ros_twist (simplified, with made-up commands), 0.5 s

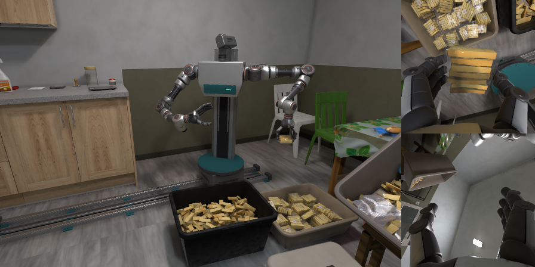R 480 12 816, 0 97 26, -71 -18 68, 122, tips 0 -71 145, 23 69 147, 0 69 147, -23 69 147. L 267 523 624, -1 0 -100, 16 -99 0, 83, tips 0 54 144, 23 -47 146, 0 -47 146, -23 -48 146. Base. Camera 1946 387 1205, -91 -27 -33, -29 96 0

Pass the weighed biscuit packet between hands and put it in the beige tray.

right_twist: {linear: {x: 0.000, y: 0.000, z: -0.088}, angular: {x: 0.00, y: 0.00, z: 0.00}}
right_gripper: {position: 0.122}
right_thumb: {thumb_x: 0.000, thumb_y: 0.000, thumb_z: 0.000}
right_index: {index_x: 0.000, index_y: 0.000, index_z: 0.000}
right_middle: {middle_x: 0.000, middle_y: 0.000, middle_z: 0.000}
right_ring: {ring_x: 0.000, ring_y: 0.000, ring_z: 0.000}
left_twist: {linear: {x: 0.000, y: 0.000, z: -0.086}, angular: {x: 0.00, y: 0.00, z: 0.00}}
left_gripper: {position: 0.068}
left_thumb: {thumb_x: 0.000, thumb_y: 0.000, thumb_z: 0.000}
left_index: {index_x: 0.000, index_y: 0.000, index_z: 0.000}
left_middle: {middle_x: 0.000, middle_y: 0.000, middle_z: 0.000}
left_ring: {ring_x: 0.000, ring_y: 0.000, ring_z: 0.000}
cmd_vel: {linear: {x: 0.000, y: 0.000}, angular: {z: 0.000}}
